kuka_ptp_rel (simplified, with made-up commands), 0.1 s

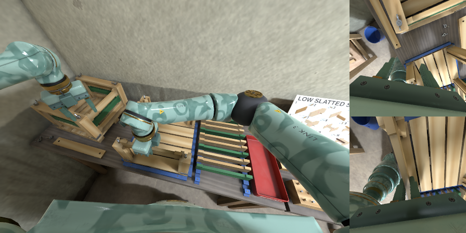R joints 81 -6 -94 95 -138 108 -13, 313 110 986, -1 0 -100, 99 -17 -1, 12. L joints 93 74 -87 111 127 -112 -65, 409 382 1082, 0 0 -100, 66 -75 0, 66. Torso joints 400. Base. Camera 122 4 1432, 64 3 -77, 5 -100 0

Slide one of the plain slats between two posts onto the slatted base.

R: PTP_REL {A1 -1.53, A2 -0.14, A3 -1.20, A4 -1.13, A5 -0.78, A6 -1.56, A7 0.19}
R: GRIP(0.0)
